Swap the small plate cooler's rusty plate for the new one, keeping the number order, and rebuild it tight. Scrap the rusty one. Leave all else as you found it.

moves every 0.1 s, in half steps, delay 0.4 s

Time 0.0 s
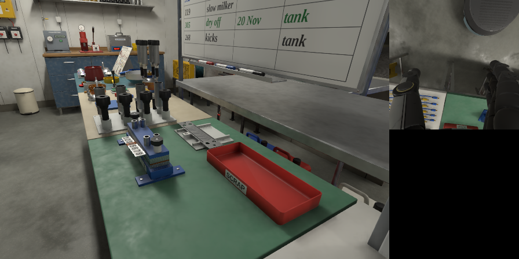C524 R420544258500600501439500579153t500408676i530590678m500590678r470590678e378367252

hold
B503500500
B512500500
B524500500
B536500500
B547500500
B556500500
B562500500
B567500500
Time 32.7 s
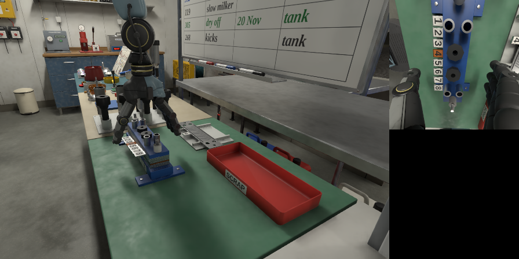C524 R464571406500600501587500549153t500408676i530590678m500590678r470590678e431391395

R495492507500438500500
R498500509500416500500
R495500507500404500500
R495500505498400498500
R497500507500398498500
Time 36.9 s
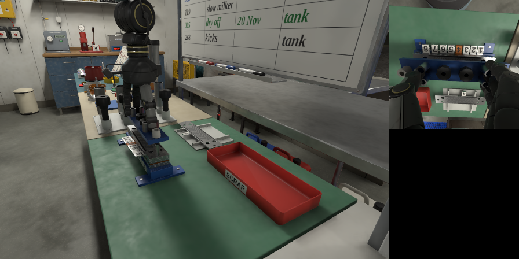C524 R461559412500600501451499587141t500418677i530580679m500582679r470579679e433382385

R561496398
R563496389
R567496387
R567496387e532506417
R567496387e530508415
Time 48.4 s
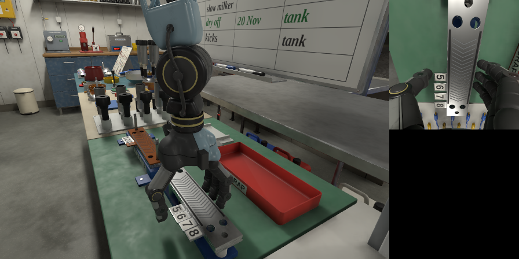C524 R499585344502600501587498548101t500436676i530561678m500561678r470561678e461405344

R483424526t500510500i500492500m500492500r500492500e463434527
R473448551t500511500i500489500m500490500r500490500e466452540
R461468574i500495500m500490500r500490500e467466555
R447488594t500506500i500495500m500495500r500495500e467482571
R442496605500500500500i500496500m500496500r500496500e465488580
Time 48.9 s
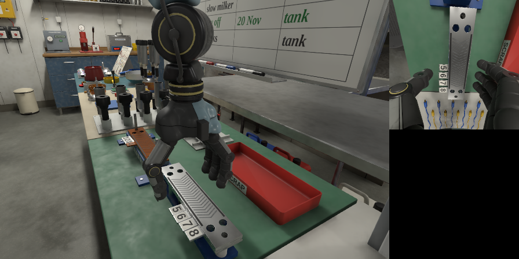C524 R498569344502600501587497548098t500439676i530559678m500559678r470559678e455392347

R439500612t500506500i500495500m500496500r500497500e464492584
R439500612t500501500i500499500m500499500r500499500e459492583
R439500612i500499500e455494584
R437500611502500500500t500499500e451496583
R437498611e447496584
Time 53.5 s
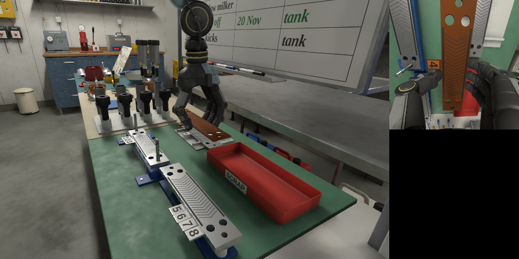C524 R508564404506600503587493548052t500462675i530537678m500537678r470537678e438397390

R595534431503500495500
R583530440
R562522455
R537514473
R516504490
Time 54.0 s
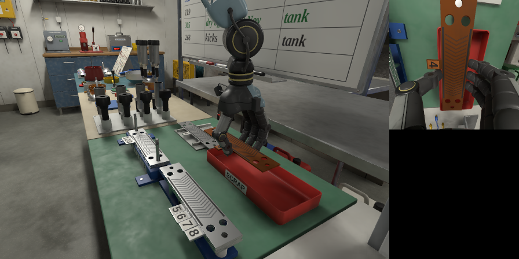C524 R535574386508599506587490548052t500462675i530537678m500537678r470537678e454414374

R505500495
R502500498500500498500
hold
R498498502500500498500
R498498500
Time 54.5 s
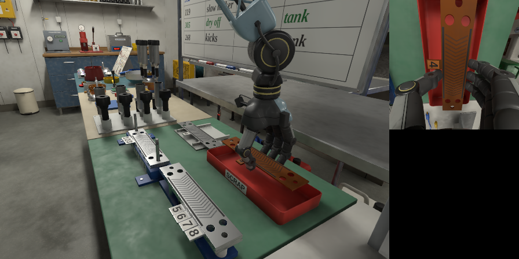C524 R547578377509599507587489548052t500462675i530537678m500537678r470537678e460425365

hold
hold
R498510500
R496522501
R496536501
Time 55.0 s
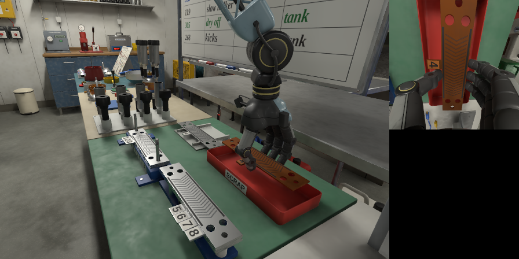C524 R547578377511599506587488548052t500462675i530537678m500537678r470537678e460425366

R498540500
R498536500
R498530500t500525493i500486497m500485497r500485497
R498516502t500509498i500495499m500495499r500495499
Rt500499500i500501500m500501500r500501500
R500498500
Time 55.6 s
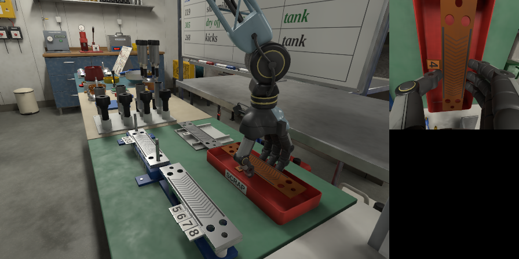C524 R546584377510599506587488548052t500462675i530537678m500537678r470537678e461430366

Ri500501500m500501500r500501500
Rt500500499i500501500m500501500r500501500
Rt500498500i500503500m500503500r500503500
Rt500496500m500504500r500504500
Rm500503500r500503500
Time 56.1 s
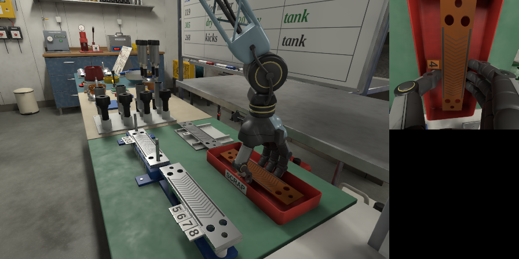C524 R546588377510599506587488548056t500460676i530539678m500538678r470538678e461434365

hold
Ri500501500
Rt500499501
hold
hold
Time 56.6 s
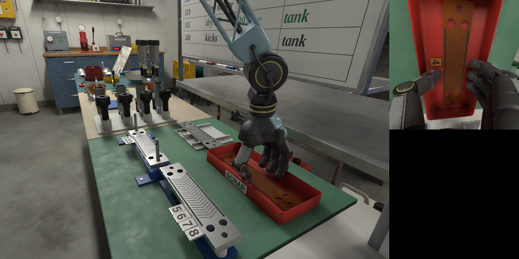C524 R546588377511599506587488548060t500458675i530541678m500541678r470541678e461434365

R500486500
R500470500
R499450504
R492442510t500498500i500502500m500501500r500501500
R484454528t500495500i500505500m500504500r500504500
R472474547498502502500
R458492575e471486562
R446496596499500504500m500502500r500502500e464490576
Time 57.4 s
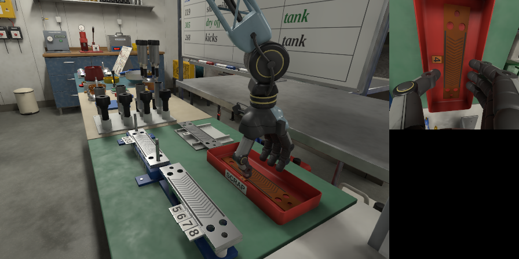C524 R546583377511599506587488548063t500456676i530542678m500542678r470542678e461429365

R436498609497498505500e459494581
R435498611e457496582
R435500613497500505500e454500578
R437498613497500505500e453504574
R437500613497500505500e451508573
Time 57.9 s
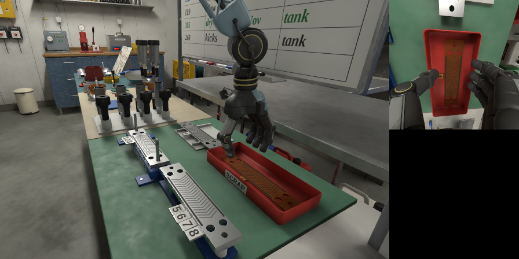C524 R536576395509599506587489548071t500452676i530546678m500546678r470546678e454421377

R435500611e452510570
R437498611499498504500e449512567
R439500604e452514560
R451504585498500502500e461514546
R463510564e475518532
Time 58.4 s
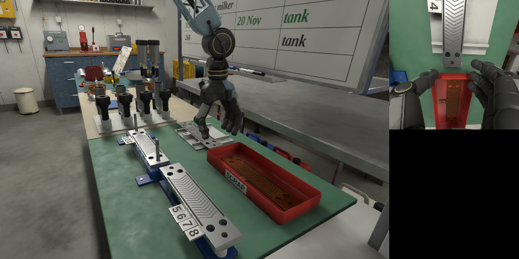C524 R519576424505600503588494548072t500451676i530546678m500546678r470546678e442421397

R479516535e489520517
R489522517e498522509
R499516504e504516501
R500508500e500508502
Re500500500
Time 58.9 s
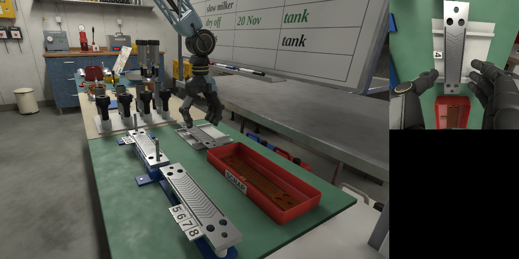C524 R507577446503600502587496548072t500451676i530546678m500546678r470546678e431424410

hold
hold
hold
R500508498
R502520498
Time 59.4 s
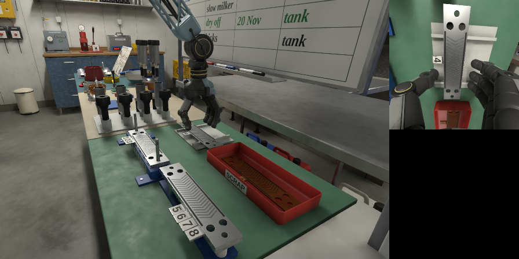C524 R506580447503600502587496548072t500451676i530546678m500546678r470546678e431427412

R501536496
R501544496
R500540498
R500526500
R500512500
hold
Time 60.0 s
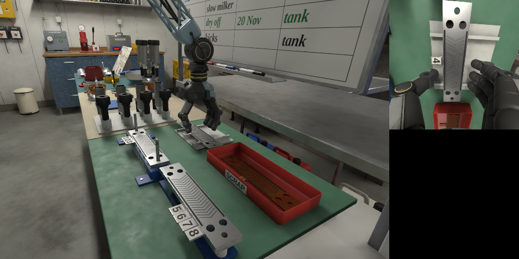C524 R506584447503600502587496548072t500451676i530546678m500546678r470546678e432431411

R500502500500500500500t500504500i500497500m500496500r500496500
Rt500507500i500493500m500493500r500493500
Rt500511500i500490500m500490500r500490500
Rt500512500i500489500m500489500r500489500
Rt500512500i500495500m500495500r500495500
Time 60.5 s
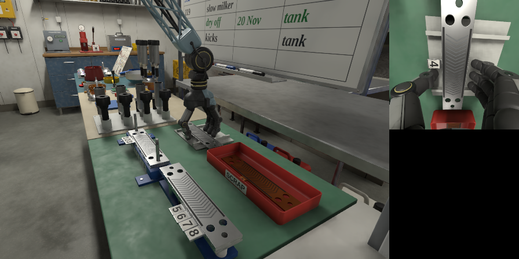C524 R506590446503600502587496548072t500451676i530546678m500546678r470546678e432436411

Rt500501500i500499500m500499500r500499500
Rt500513496i500494498m500494498r500494498
Rt500525492i500487497m500486496r500486496
Rt500535487i500482495m500481495r500481495
Rt500534489
Rt500534489i500482496
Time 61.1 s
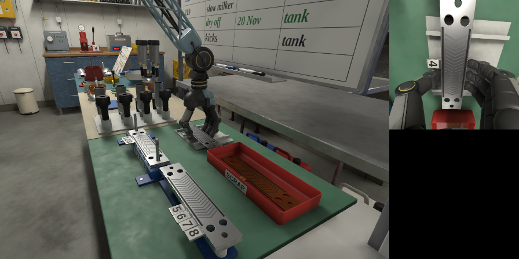C524 R506590446502600502587497548055t500459677i530537678m500537679r470537679e433436411

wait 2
R500490500
R500474500
R500446500
R500420500
R500402498
R497396495
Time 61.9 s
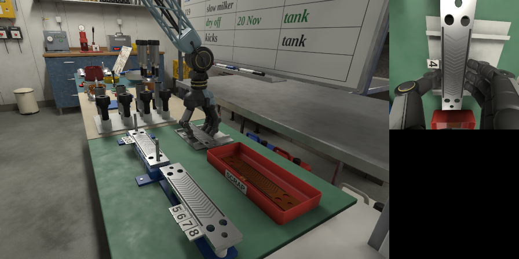C524 R506589446503600502587497548052t500461675i530536678m500536678r470536678e432436411

R485410487
R472434476
R452462460e478432493
R436478445e477432491
R416492429e480430484
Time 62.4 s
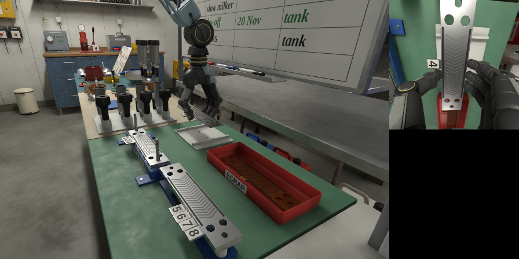C524 R506570446504600502587496548052t500461675i530536678m500536678r470536678e430418410

R404496419e486430474
R398500412e491434469
R399500414e496440464
R408500420e500450465
R421502432
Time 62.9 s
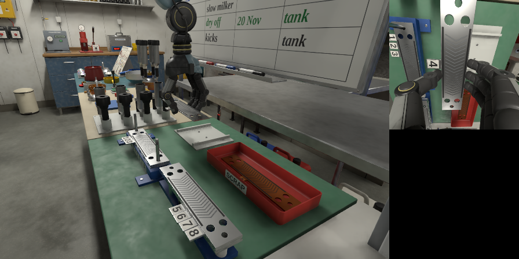C524 R490560432504600502587496549052t500461675i530536678m500536678r470536678e424398407

R442504452
R460512468
R481522482
R492530494
R500526498
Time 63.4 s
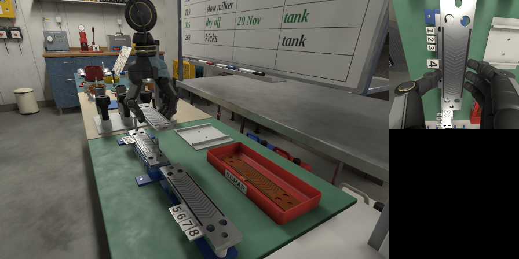C524 R468560414504600502587495549052t500461675i530536678m500536678r470536678e424383398

R500518500
R500510500
hold
hold
hold
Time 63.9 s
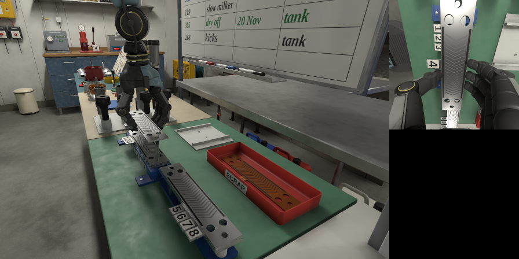C524 R463565409503600502587496549052t500461675i530536678m500536678r470536678e427385396

R498502498505500495500
R495506497508500488500
R497512495509500484500
R495514497509500484500
R496518499506500488500
R498516498
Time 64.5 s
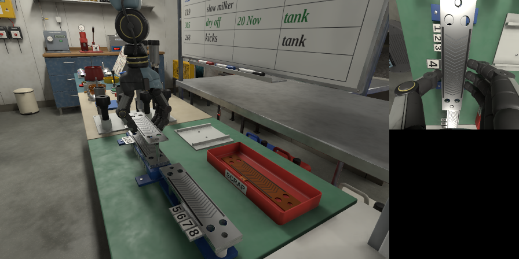C524 R463567410503600502587496549052t500461675i530536678m500536678r470536678e428386395

R498510498
hold
hold
R500512500499500504500
R500524502496500509500
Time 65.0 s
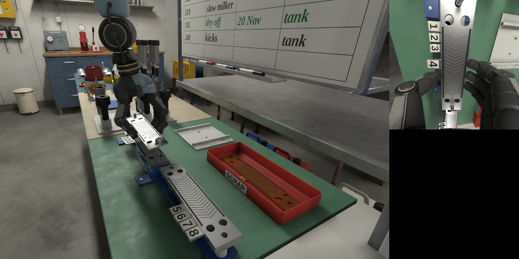C524 R462570409515599508586483548052t500461675i530536678m500536678r470536678e435388388

R502542502491500516500
R505548503490500519500
R503542503493500514500
R502530502t500525493i500486497m500486497r500486497
R502514498t500509498i500495499m500495499r500495499
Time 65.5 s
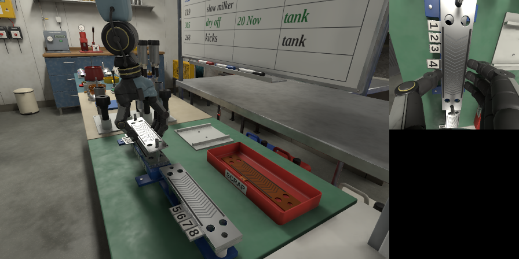C524 R462572409513599508586485548052t500461675i530536678m500536678r470536678e435391390

R500504500500500500500t500499500i500501500m500501500r500501500
hold
Ri500501500m500501500r500501500
Rt500500499i500501500m500501500r500501500
Rt500498500i500503500m500503500r500503500
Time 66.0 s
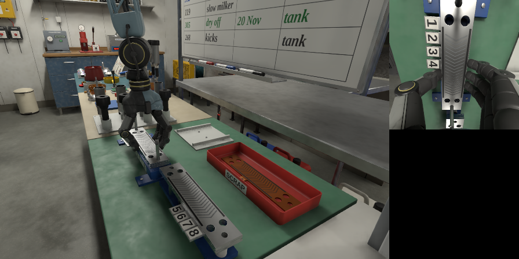C524 R462583409503600502587497549052t500461675i530536678m500536678r470536678e435401397

Rt500494500i500507500m500508500r500508500
Rt500491500i500508500m500508500r500508500
Rt500494500
hold
hold
hold
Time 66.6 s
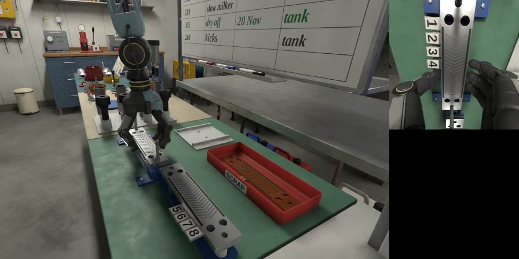C524 R462583410503600502587497549064t500455675i530542678m500543678r470542678e435401398

hold
R500484500
R502470498
R508458488
R515460474
R531472448
R546488424
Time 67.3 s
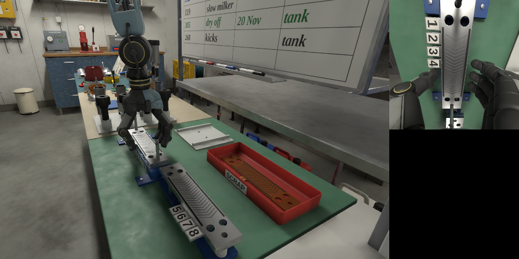C524 R462582410503600502587497549072t500451675i530546678m500546678r470546678e434400397

R560496402
R566496391
R569496386
R569496386
R571498386e540506415
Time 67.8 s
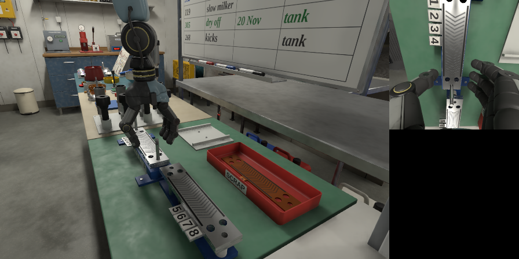C524 R468574400503600502587496549072t500451675i530546678m500546678r470546678e437393389

R569498386
R564496393
R557496405
R542496431
R526498459
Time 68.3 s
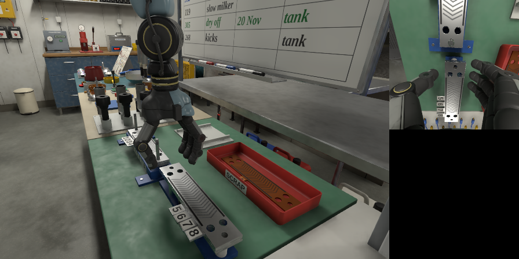C524 R488573368502600502587497549072t500451675i530546678m500546678r470546678e450393365

R511498483
R503500495
hold
R500500500
hold
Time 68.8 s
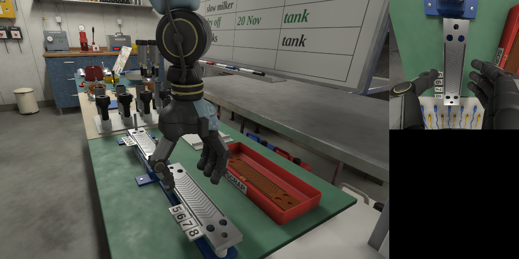C524 R499572350503600502587497549072t500451675i530546678m500546678r470546678e456394349

hold
R500512500
R500526498
R500544498
R502554500
R500548500
R500532500
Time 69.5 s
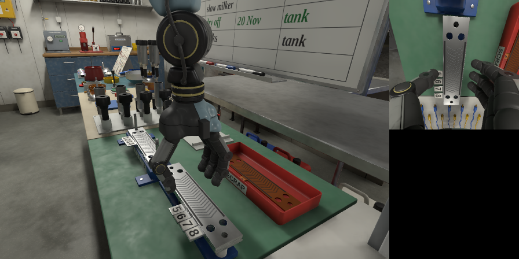C524 R499573350503600502587496549072t500451675i530546678m500546678r470546678e456395349

R500514500
hold
hold
Rt500502500i500498500m500498500r500498500
Rt500505500i500495500m500495500r500495500
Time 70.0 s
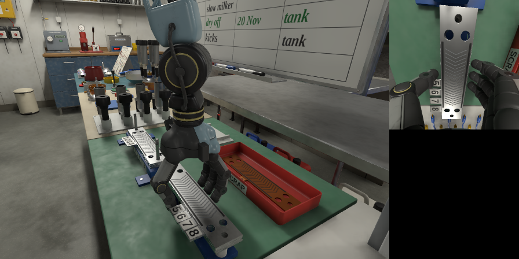C524 R499584349502600502587497549072t500451675i530546678m500546678r470546678e460405348

Rt500509500i500492500m500492500r500492500
Rt500511500i500490500m500490500r500490500
Rt500512500i500489500m500489500r500489500
Rt500504500i500498500m500498500r500498500
Rt500516496i500494498m500494498r500494498
Rt500529491i500488497m500487497r500487497
Rt500531489i500485496m500485496r500484496
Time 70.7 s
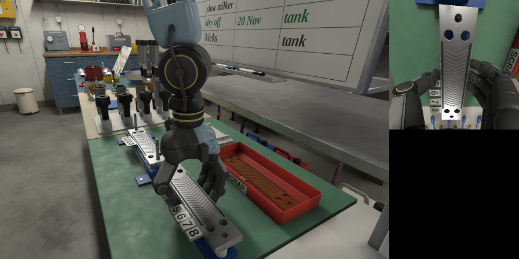C524 R499585349503600502587497549061t500457675i530541678m500541678r470540678e460405348

Rt500533489i500481496m500481496r500481496
hold
hold
R500490500
R500478500
R500456500
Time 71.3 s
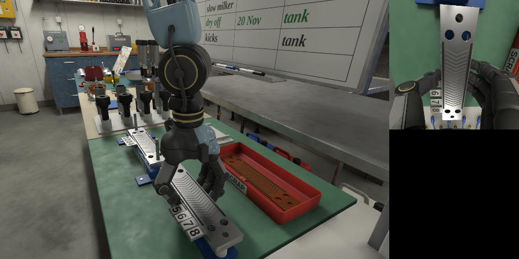C524 R499585349503600502587496549052t500462675i530537678m500537678r470537678e460405348

R500436500
R497418503
R495414507
R488426519
R481446533
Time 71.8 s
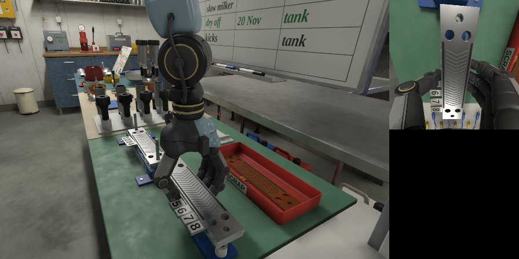C524 R499579349503600502587496549052t500462675i530537678m500537678r470537678e459402348

R470466550
R461480564
R447492584e466488577
R439496600e461490589
R433496612e455492592
